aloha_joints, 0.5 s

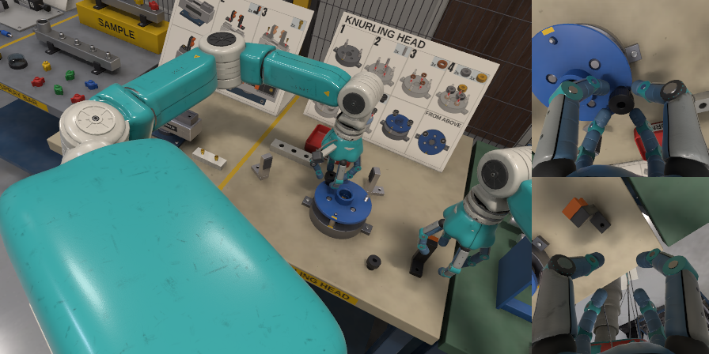R joints 94 56 -69 101 102 -96 -145, 461 -185 135, 0 -1 -100, -86 -52 1, 50, tips 0 -32 123, 32 0 123, 0 31 123, -32 0 123. L joints 90 38 -66 91 -87 96 -149, 475 91 90, 0 0 -100, -76 65 0, 36, tips 0 25 123, 25 0 123, 0 -25 123, -24 0 123. Torso joints 367. Base. Camera -79 -217 681, 52 47 -72, 76 -64 13
[1.569, 0.660, -1.159, 1.589, -1.520, 1.675, -2.601, 0.29, 0.000, 0.025, 0.123, 0.025, 0.000, 0.123, 0.000, -0.025, 0.123, -0.024, 0.000, 0.123, 1.637, 0.970, -1.208, 1.756, 1.782, -1.669, -2.536, 0.40, 0.000, -0.032, 0.123, 0.032, 0.000, 0.123, 0.000, 0.031, 0.123, -0.032, 0.000, 0.123, 0.367, 0.000, 0.000, 0.000]

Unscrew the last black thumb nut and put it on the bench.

[1.569, 0.661, -1.160, 1.591, -1.519, 1.674, -2.570, 0.21, 0.000, 0.019, 0.123, 0.020, 0.000, 0.123, 0.000, -0.018, 0.123, -0.018, 0.000, 0.123, 1.637, 0.970, -1.208, 1.756, 1.782, -1.669, -2.536, 0.40, 0.000, -0.032, 0.123, 0.032, 0.000, 0.123, 0.000, 0.032, 0.123, -0.032, 0.000, 0.123, 0.367, 0.000, 0.000, 0.000]
